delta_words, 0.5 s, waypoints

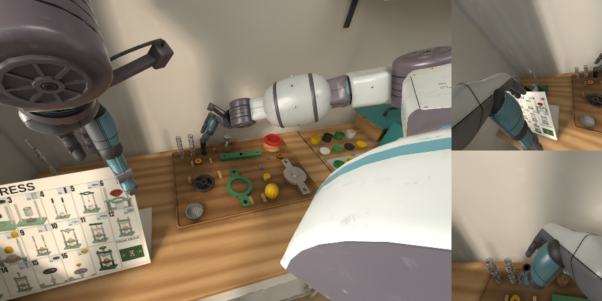R -94 517 685, -57 82 -2, -3 0 100, 24, tips 21 27 153, 22 89 155, 9 54 93. L -210 253 248, 0 100 0, 78 0 -62, 119, tips 22 14 152, 30 -130 154, 6 -130 154. Base. Head -52 42. Camera 638, 0 66 75, 100 0 0

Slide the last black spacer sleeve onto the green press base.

R down 30 away 1 close 8t500507500i501493500m500500500 L right 0 B500500500
